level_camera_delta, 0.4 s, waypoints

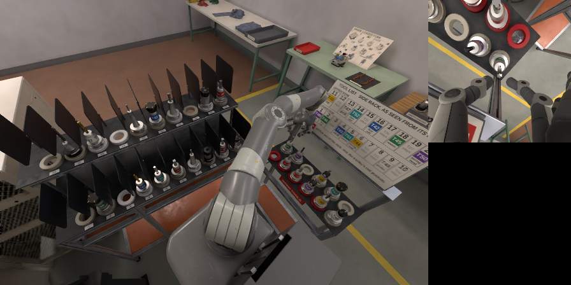R 511 812 712, 0 100 0, -90 0 43, 25, tips 0 -25 176, 30 125 157, 0 24 178, -30 123 158. Base. Head -40 52. Camera 1842, 0 79 62, 100 0 0

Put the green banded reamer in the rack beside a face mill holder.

R500570500500500500501t500499500i500499501m500500500r500502499 B500500500
